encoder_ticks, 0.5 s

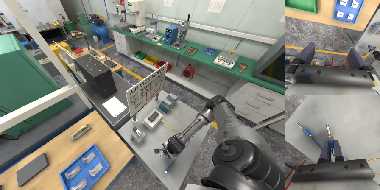R joints 21 67 -90 131 20 -57 17, 174 -265 933, 7 14 -99, 90 -44 0, 12. L joints 100 68 -77 121 105 -107 56, 404 331 1397, 0 0 -100, 0 -100 0, 94. Torso joints 572. Base. Camera 213 -56 1717, 44 -47 -77, -73 -69 0
2282,2811,1023,3533,2272,1403,2246,12,3186,2820,1174,3425,3247,830,2684,94,572,0,0,2048

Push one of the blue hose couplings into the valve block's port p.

2260,2859,1094,3520,2302,1430,2439,0,3186,2820,1174,3425,3247,829,2684,94,572,0,0,2048
